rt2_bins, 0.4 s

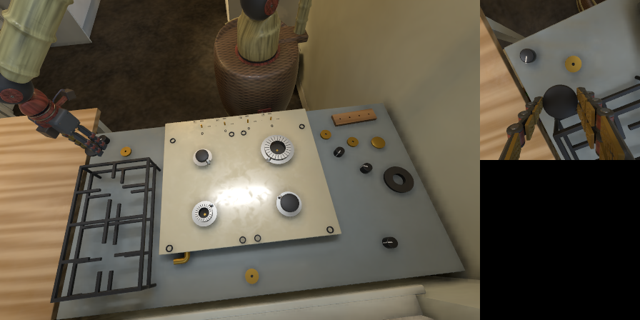R 341 -645 128, 0 -1 -100, 42 91 -1, 55. Base. Camera 781 -193 747, -42 5 -91, 18 98 -4

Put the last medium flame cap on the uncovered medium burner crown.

0 172 181 145 128 128 128 166 128 128 128
